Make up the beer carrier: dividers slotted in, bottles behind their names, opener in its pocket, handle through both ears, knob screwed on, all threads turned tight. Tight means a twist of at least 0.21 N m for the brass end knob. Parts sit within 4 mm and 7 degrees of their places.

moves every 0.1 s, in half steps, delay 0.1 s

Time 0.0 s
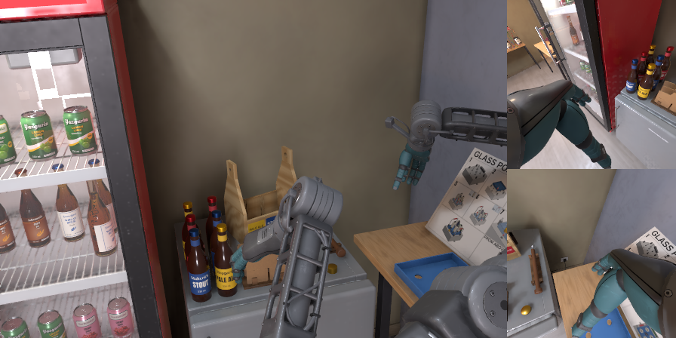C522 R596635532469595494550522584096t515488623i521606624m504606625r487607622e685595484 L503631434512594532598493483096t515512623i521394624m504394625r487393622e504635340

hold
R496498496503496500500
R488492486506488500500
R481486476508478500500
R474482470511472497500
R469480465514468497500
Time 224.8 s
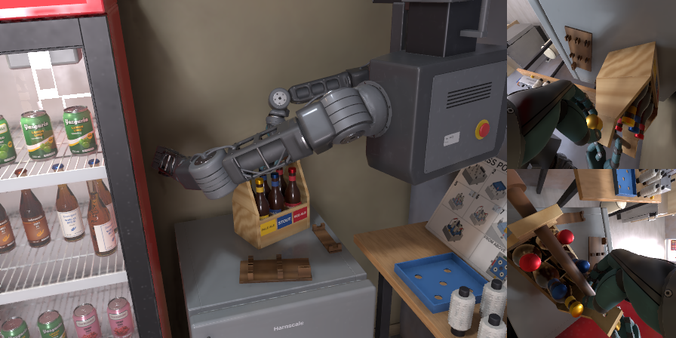C522 R501643599436576509550550429012t515530624i524557625m506558625r490543556e604576613 L477644583583501556460431560023t514474625i523435625m506436625r490457556e472605495

R491500492e492510493
R487500490e493514491
R489502491t501512497i499496499e489514491
Re496508495
hold
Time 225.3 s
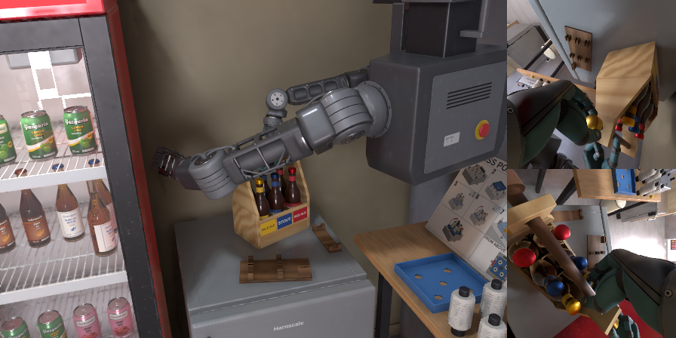C522 R499643597436576509550550429013t515530624i524557625m506558625r490543556e602579611 L477644583583501556460431560023t514474625i523435625m506436625r490457556e472605495

R500500500
hold
R498500499
R491500495
R485500489e486512487
R480500486e484514484
R482500487e486512485
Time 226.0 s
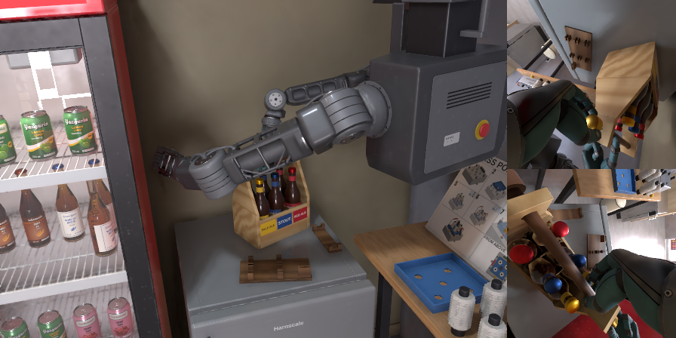C522 R497643596436576509550550429013t515530624i524557625m506558625r490543556e600581609 L477643583583501556460431560023t514474625i523435625m506436625r490457556e472605495

R489500491e492506490
Re498506496
hold
hold
hold
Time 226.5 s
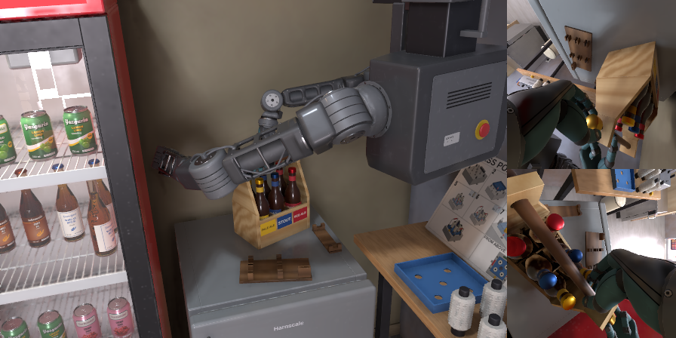C522 R495643594436576509550550429013t515530624i524557625m506558625r490543556e599582607 L477644583583501556460431560023t514474625i523435625m506436625r490457556e472605495

hold
R498500499
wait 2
L505500503500498500500
L509500505
Rt502513496 L510502506500498500500
L508500507
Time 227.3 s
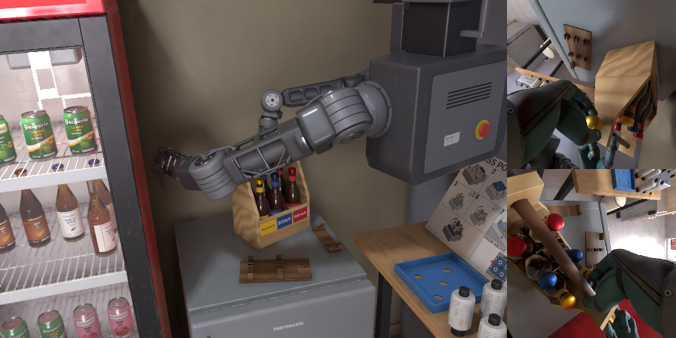C522 R495643594436576509550550429013t515530624i524557625m506558625r490543556e599582607 L479644584582501557459431560023t514474625i523435625m506436625r490457556e472605494

L507500504
hold
R498502499t501515496i499495498m500492496 L500500500
Rt502517495i499494498m500491496
Lt500481495i499510497
R498500499t502518495 L502500501t500483496i500509497m500509497
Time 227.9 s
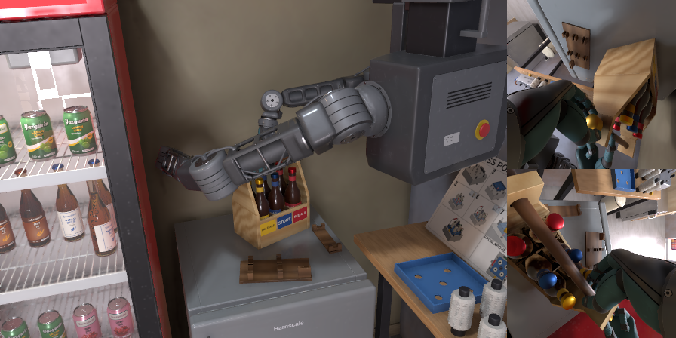C522 R494643594436576509550550429012t515530624i524557625m507557624r490543556e598582607 L480644585582501557459431560023t514474625i523435625m506435625r490457556e472606494

L503498502t500485496m500508497
L505498503i499508497
L503498502507500504500t501486497i499507498m500507498
L502500501538500527500
L502500501570500550500t501487497
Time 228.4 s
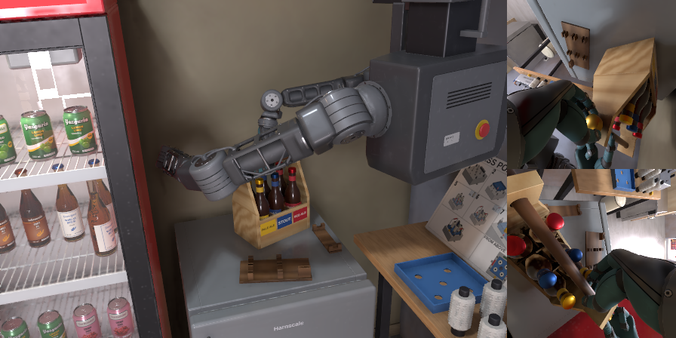C522 R494643594436576509550550429012t516530624i524557625m507558625r490543556e598582607 L480644585582500557461427556023t514474625i524435625m506435625r490457556e472605491

L502498501588500563500
L502498501592500565500e497470394
L502496501592500565500
L502496501592500565500t500488497
L503496502586500562500
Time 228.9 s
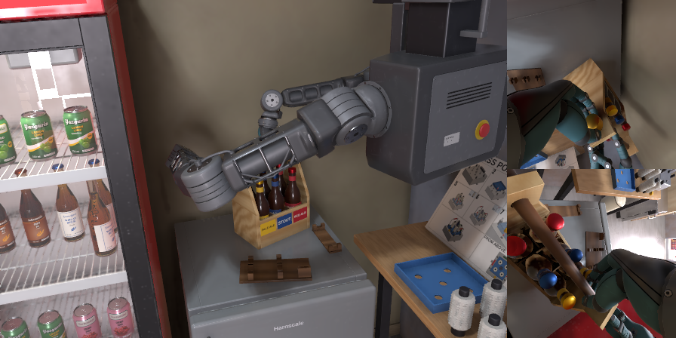C522 R494643594436576509550550429012t516531624i524557625m507558625r490543556e599582607 L481643585583500556512402482024t514474625i524435625m506435625r490457556e472600466

L503498502583500560500i498507498
L504498505580500556500t501488497
L505498503581500555500
L505498503581500555500
L504500500585500557500
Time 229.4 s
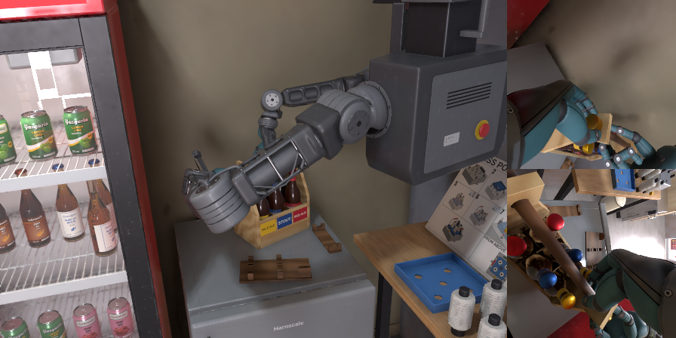C522 R495643594436576509550550429012t516531624i524557625m507558625r490543556e599582608 L481642585583501556551458425024t514474625i523435625m506435625r490457556e484616456

L503500499588500559500
L502500501592500561500e611620584
L502500501594502562500
L502500501594502565500
L503500502595502563500e515522629
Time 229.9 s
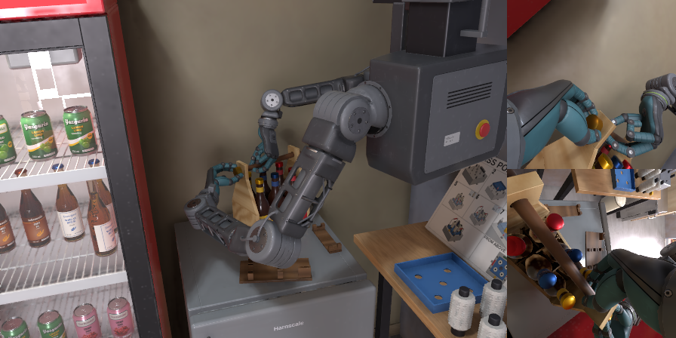C522 R494643594436576509550550429012t516531624i524557625m507558625r490543556e598582607 L480642585582502557548551429024t514474625i523436625m506436625r490457556e508643477

L503500502595502563500
L503498502581502555500
L503498502547502530500
hold
L505500499
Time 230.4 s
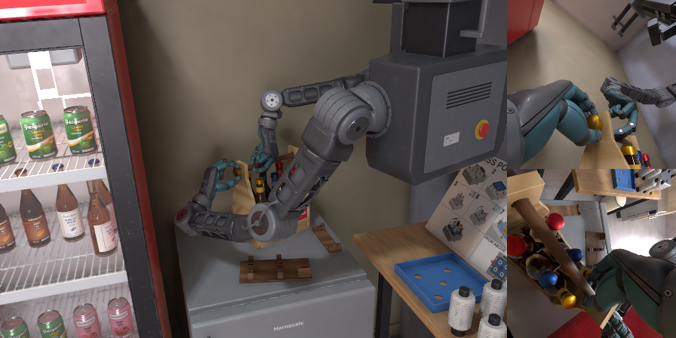C522 R494643594436576509550550429012t516531624i524557625m507558625r490543556e598582607 L480642585581501558515596477024t515475625i523436625m506437625r490457556e505641498

L504498500500502500500
hold
hold
L496504495t500492499i500503500m500503499
L489506491494502494500t500499500i500501500m500501500
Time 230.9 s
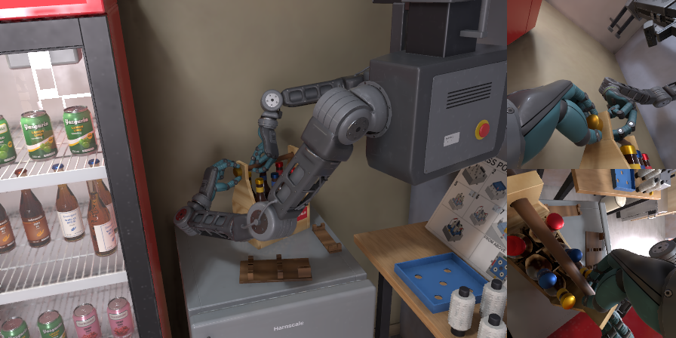C522 R494643594436576509550550429012t516531624i524557625m507558625r490543556e598582607 L480642585582501558515596477024t515475625i523436625m506437625r490457556e505641498

L489504491464502474500t500502500i500499500m500499500
Rt501517494m499490495 L491502492429502451500t500504499i500497499m500497499e535528412
L495502493410500436500t500507499i500492499m500490499r500501502e535522386
L498500496407498434500t500505500i500491500m500491499r500501505e513500375
L499498497407498434500t500502500r500501505
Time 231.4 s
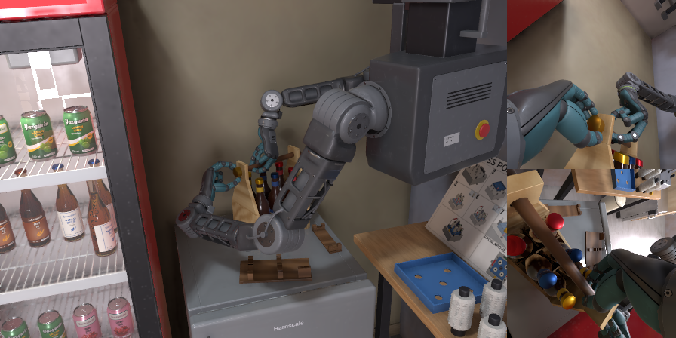C522 R494643594436576509550550429012t516530624i524557625m507557624r490543556e598582607 L478643584582502557543563436037t515481624i524430625m506429625r490458557e509644477

L500498500407498434500i500498500m500498500r500501506
L502500501408498435500m500501500r500501505e413408400
L500500500410498436500t500499500i500501500r500501504
L499500502412498437500
L501498503414498438500r500500501
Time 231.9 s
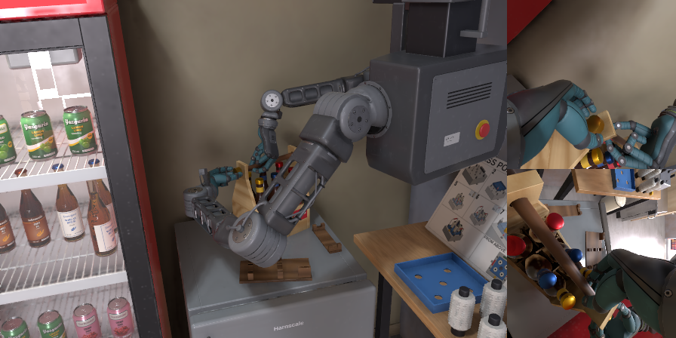C522 R494643594436576509550550429012t516530624i524557625m507557624r490543556e598582607 L479643584583501556555478419041t515481624i524426625m506426625r490460565e493626457

L499498502413498439500r500500501
L497500498411498438500
L497500498410498436500
L498502499408498435500
L499502502408498435500
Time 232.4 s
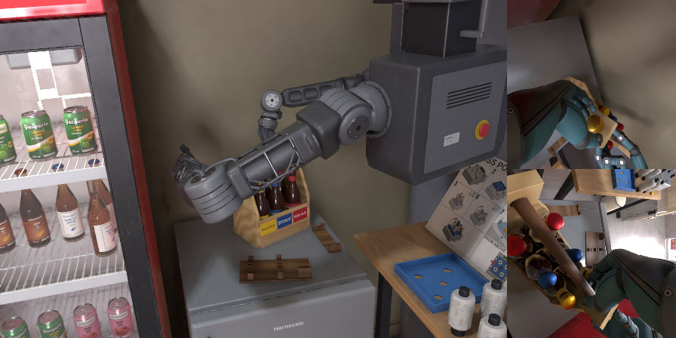C522 R494643594436576509550550429012t516530624i524557625m507557624r490543556e598582607 L479643584582500557515404477040t515481624i524426625m506426625r490460566e473603467

L501502503407500434500t500498500i500501500m500502500
L502500504407502434500t500495500i500504500m500504500
L506498506409502433500m500504500
L509498505435500453500t500496500i500504500m500504500
L509500505471500478500t500496500i500504500m500504500
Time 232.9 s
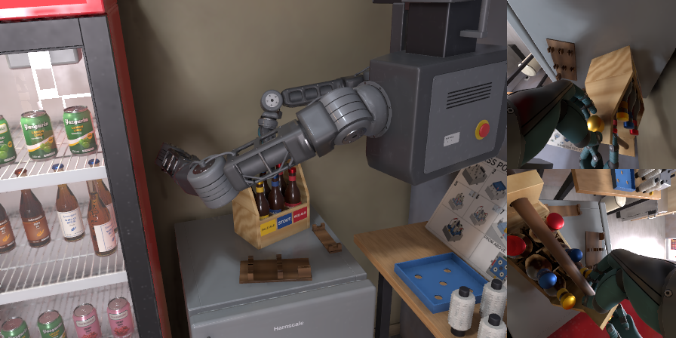C522 R494643594436576509550550429012t516530624i524557625m507557624r490543556e598582607 L479643584582501557463425555032t515477624i524430625m506430625r490460566e473608493

L506502501t500496500i500504500m501504500
Lt500496500i500504500m501501500
L502500501527502518500t500498499i499500500e492490470
L501500503563502544500t501493498i499501499m500502499r500500498
L501500498585500561500t501491497i499503499m499505498r500500497
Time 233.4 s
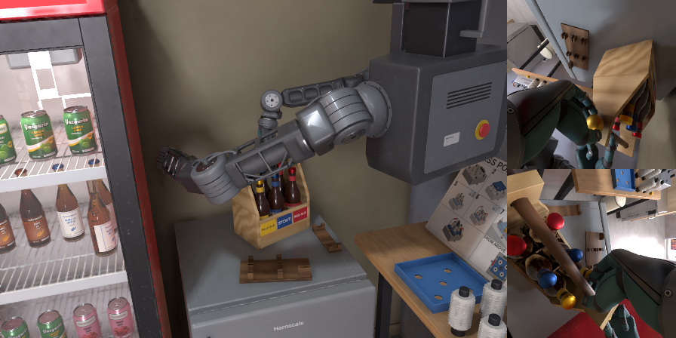C522 R494643594436576509550550429012t516530624i524557625m507557624r490543556e598582607 L480644585582501557463425555027t515474625i524433625m507432625r490460566e473607492

L501500498592500565500t500491498i500504499r500500497
L499498497593500566500t499491498r500500497
L499498497593500566500i500504499m500505499r500500497
L499500497592500565500r500500497
L498500499590500564500t498491498r500500497
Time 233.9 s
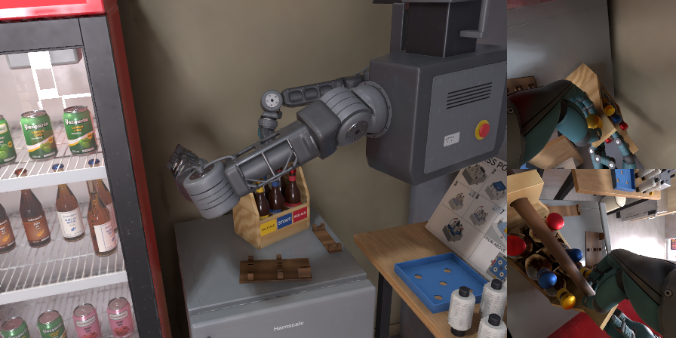C522 R494643594436576509550550429012t516531624i524557625m507558624r490543556e598582607 L480643585583500556514403479024t517472624i524433625m506433625r490460561e473603466

L500500500588500563500r500499497
L500500500589500562500
L499502497589500562500
L499502497587498561500r500499498e618640525
L497502498589498562500
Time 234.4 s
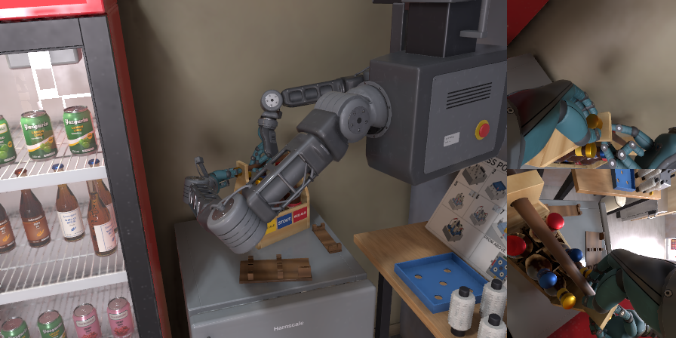C522 R494643594436576509550550429012t516531624i524557625m507558624r490543556e598582607 L480642585583501556555477420024t515472624i524434625m506433625r490459558e495629458

L497502498590500564500
L497502501593500566500e566568613
L496502500593502566500
L496500500593502566500
L497500501593500566500
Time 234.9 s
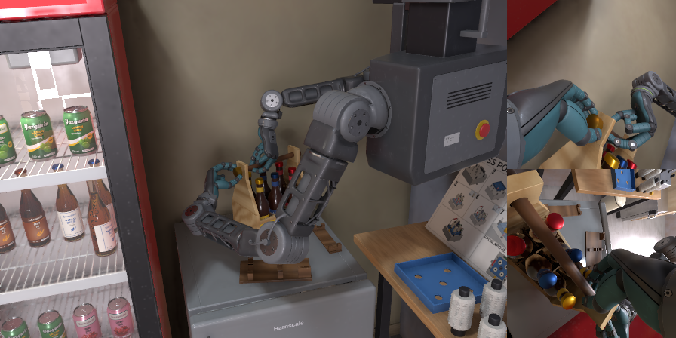C522 R494643594436576509550550429012t515530624i524557625m507558624r490543556e598582607 L480643584582501557541569440024t516472624i524433625m506433625r490458556e510645486

L497498501577500554500
L497498501541502529500
L498498499513502510500
L499498497
Rt501517495i499496498 Lt497495499i500501500m500504498r500499500
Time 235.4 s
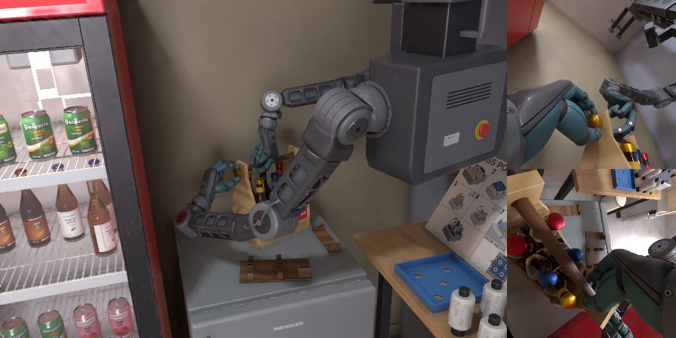C522 R494643594436576509550550429012t516530624i524557625m507557624r490543556e598582607 L480643585582500558516596478024t516472624i524434625m506433625r490458556e506641500

L497498498t498497499m500502499
L495498497t500499500i500501500m500501500r500501500
L495500497483502490500t501501500i500498500m500498500r500501500e501504475
Rt501512497i500498500m499492497 L493500496449502465500t500503500i500496500m500496500
Rm499492496 L494500494420500444500t500506500i500493500m500493500r500500502
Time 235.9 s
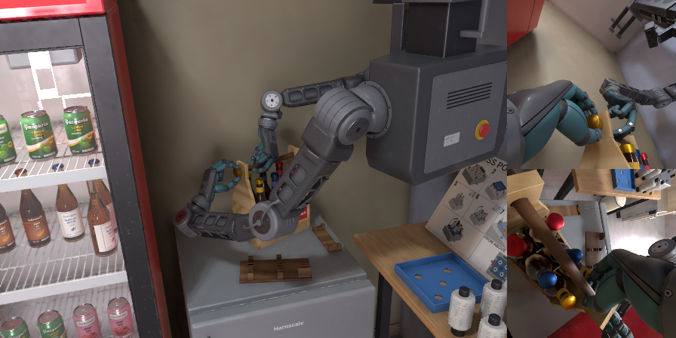C522 R494643594436576509550550429012t516531624i524557625m507558624r490543556e598582607 L479643585582501557520593469028t516475624i524432625m506431625r490458556e507643494

L498500496408498435500t499506500r500501505e518510371
Rt501514496i499497499m499491496 L498498499407498434500m500497500r500501505
Rt500513496i499498499m499493496 L498498499407498434500r500501506
Rt500513496m499492496 L500498500407498434500r500501505e429426389
Rm499492497 L500498500407498436500
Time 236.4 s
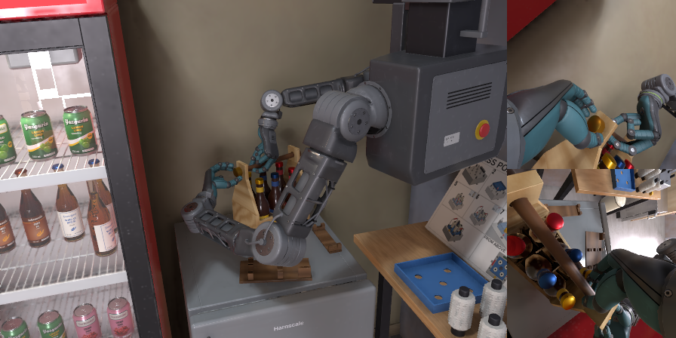C522 R494643594436576509550550429012t516530624i524557625m507557624r490543556e598582607 L479643584583501557555520419040t515481624i524426625m506425626r490460563e502636463

L499498502411498438500r500500502
L501498503414498438500
Rt501515496i499496499m499491496 L501498503414498438500r500500501
Rt501517495i499495498m499490495 L497498498411498438500
L497500498411498438500
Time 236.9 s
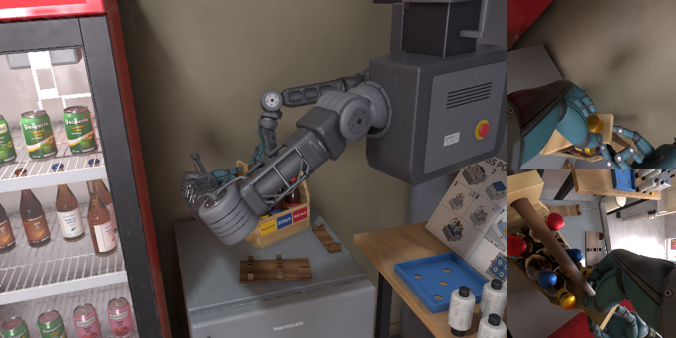C522 R494643594436576509550550429012t516530624i523557625m506558624r490543556e598582607 L480643584583500556540430441041t515481624i524426625m506425625r490460566e476604459

L498502499410498436500
L501502503408498435500
L501500503407500434500
L501500503408500432500t500495500i500504500m500505500
L505500503408500432500
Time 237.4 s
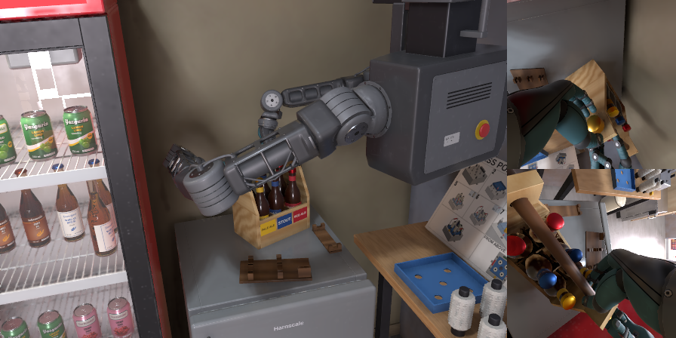C522 R494643594436576509550550429012t516530624i523557625m506557624r490543556e598582607 L479643584582501557488402518040t515481624i524426625m506426625r490460566e472605480

L507500504417502440500t500495500i500504501m500505500
L509500505450502463500t500496500i500504501m500505500
L509500505481500484500t500496500i500505500m500505500
L506500501498500496500t500496500i500507500m500506500
L502500501509500505500t500499499i500503499m500501499e496494491
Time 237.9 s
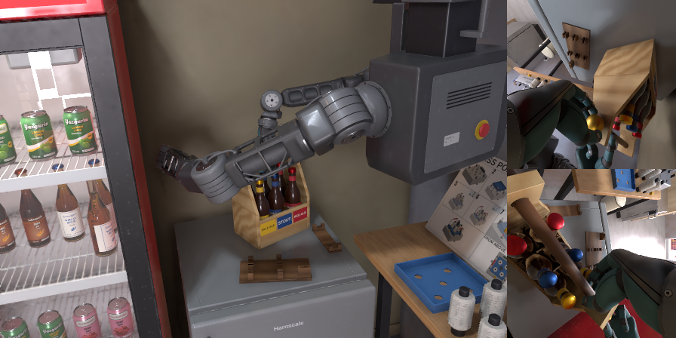C522 R494643594436576509550550429012t516530624i523557625m506557624r490543556e598582607 L480644585582501557459431560027t515475625i524432626m506433626r490460566e473608494

L501500503541500529500t500494499i499504499m500502499r500500499e490488450
L501500503574500552500t501489497i499505498m500503498r500500497
L501500498590500564500t501488497i499506498m500505498
L500498500593500566500i499507498r500500497
L498498499593500566500r500500497
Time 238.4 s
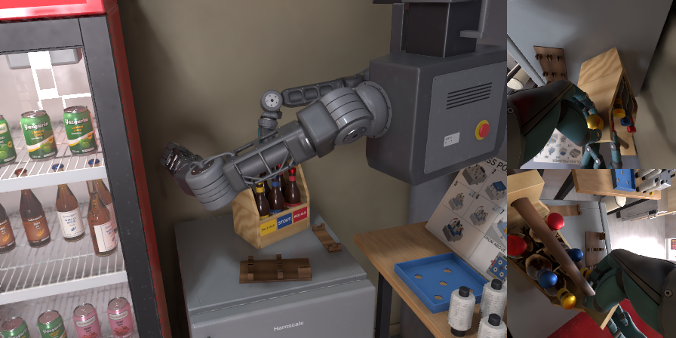C522 R494643594436576509550550429012t516530624i523557625m506557624r490543556e598582607 L480644585582500557491401514024t516473624i524433625m506434625r490460563e472604474

L498498499592500565500r500500497
L498498499590500564500t500490498r500500497
Rt500517495i500496499 L500498500588500563500
L500498500586500562500r500499497
L500500500584500559500
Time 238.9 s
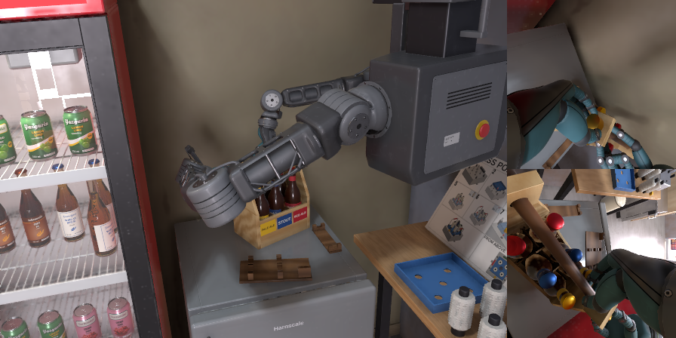C522 R494643594436576509550550429012t516530624i524557625m506557624r490543556e598582607 L481643585583501556542432439024t515473624i524433625m506434625r490460559e480610456

L498502499584500559500e604636505
L497502498587500561500r500499499
L497502498591500563500e613622573
L498502499593500564500
Ri499497499 L498500499593500566500r500499499
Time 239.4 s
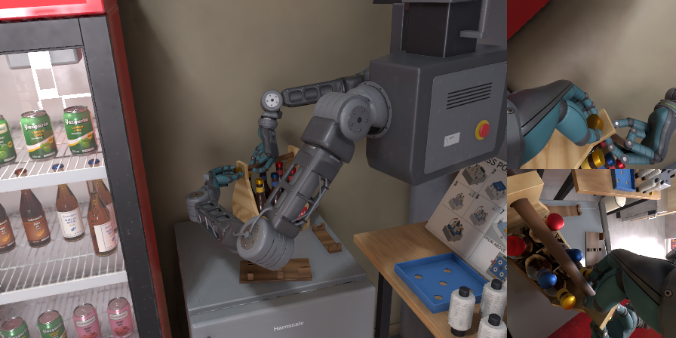C522 R495643594436576509550550429012t515530624i524557625m506557624r490543556e598582607 L480643585582501557556511418024t515473624i524433625m506434625r490458557e502637463

Rt500516495 L498500499593502566500e521526626
Rt500517495i499496499 L498500499593502566500
L498500499592502565500
L500498500567500548500
L498498499531502523500
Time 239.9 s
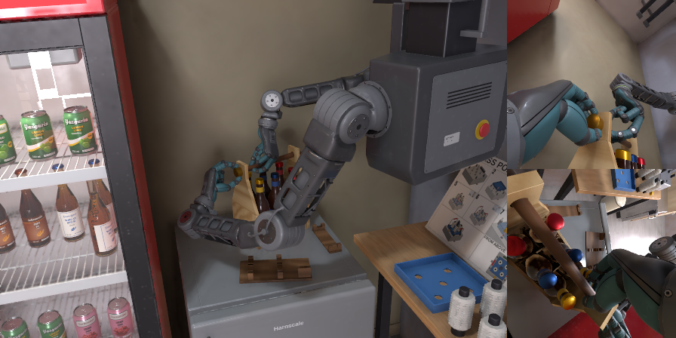C522 R494643594436576509550550429012t515531624i524557625m506558624r490543556e598582607 L480643585582500557520594471024t515473624i524433625m506434625r490457556e507642499

hold
hold
Rt501512497i499498499m500492497 L497500498i499506499
L495500497493500496500t500496499i500503499m500502499
L494500494461500475500t500501500i500499500m500499500e515518444
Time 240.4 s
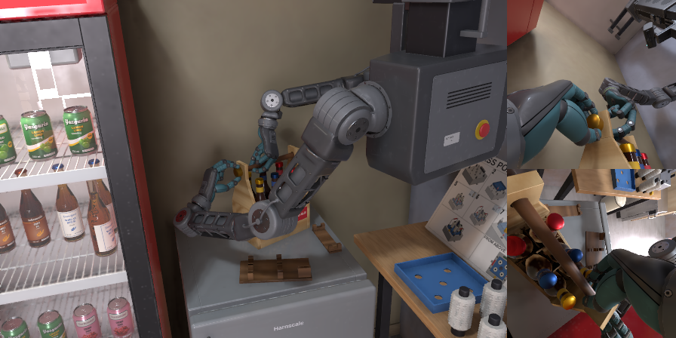C522 R494643594436576509550550429012t515531624i524557625m506558625r490543556e598582607 L480643585582500557515596477024t515473624i524433626m506434625r490457556e506641500

L492500493429500451500t500503500i500497500m500497500e526526397
L495500493411500438500t500504500i500495500m500495500e521516373
Rt500513496 L497498498407498434500t501506500i500493500m500494500r500501503e504496370
Rt500515496i499496499m499491496 L498498499405498433500t500505500m500494500r500501505
Rt500513496i500497499m499492496 L498498499407498434500i499497500m500497500r500501505
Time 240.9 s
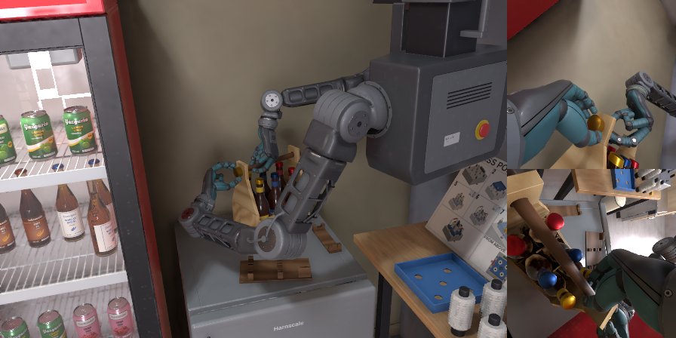C522 R494643594436576509550550429012t516530624i523557625m507558625r490543556e598582607 L479643584583501556549547427037t515479624i524427625m506427625r490458557e507642471

Rt500515496i500496499m499491496 L500496500407498436500t500501500i499500500r500501506e410404401
Rt500517494i499495498m499490495 L501496503411498438500r500501505
Rt500515495i499497499m499491496 L501498503413498439500r500501504e381354462
Rt500514496m499492496 L501498503414498438500
Rt500516495i499497499m499491496 L498498499412498437500
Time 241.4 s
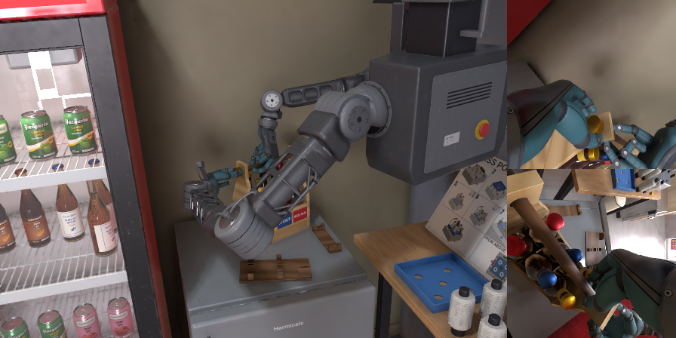C522 R494643594436576509550550429012t515531624i523557625m506558624r490543556e598582607 L480643585583500556549451428040t515481624i523426625m506425625r490460565e481611456

Rt501517494i499496498m500490495 L497500498411498438500
L497502498409498437500
Rt501517495 L497502501408498435500
L501500503407498434500
L502500504407500434500t500498500i500503500m500502500
